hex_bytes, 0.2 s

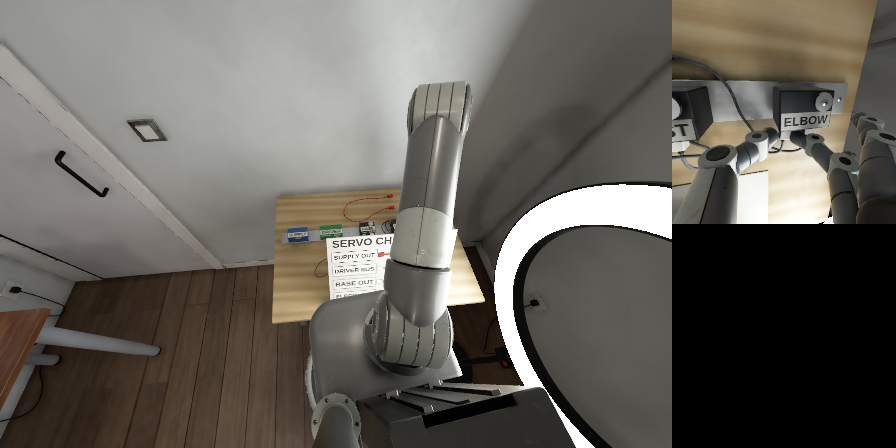R 394 900 527, 25 97 3, 96 -25 7, 14, tips 0 -20 176, 30 97 176, 0 18 178, -30 95 176. Base. Camera 940, 0 85 53, 100 0 0

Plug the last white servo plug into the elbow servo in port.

7F37F68027A68337F2E94800800800800800800800800800800800800800800800
